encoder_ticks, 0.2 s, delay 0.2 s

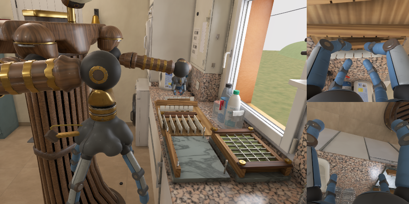R joints 74 95 -82 106 97 -96 -57, 615 -467 324, 0 0 -100, 0 100 0, 195, tips 0 -110 179, 109 0 179, 0 109 179, -109 0 179. L joints 23 82 93 91 -82 -75 -41, 316 896 138, -10 18 -98, -30 -94 -15, 50, tips 0 35 179, 35 0 178, 0 -35 179, -35 -1 178. Torso joints 433. Base. Camera 895 -789 697, -41 84 -35, 89 45 4
2887,3132,1117,3253,3154,953,1400,195,0,-110,179,109,0,179,0,109,179,-109,0,179,2310,2978,3109,3083,1112,1196,1579,50,0,35,179,35,0,178,0,-35,179,-35,-1,178,433,0,0,2048

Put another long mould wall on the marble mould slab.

2887,3132,1117,3253,3154,953,1399,195,0,-110,179,109,0,179,0,109,179,-109,0,179,2298,2969,3116,3092,1122,1200,1580,51,0,35,179,35,1,179,-1,-35,179,-35,-1,178,433,0,0,2048
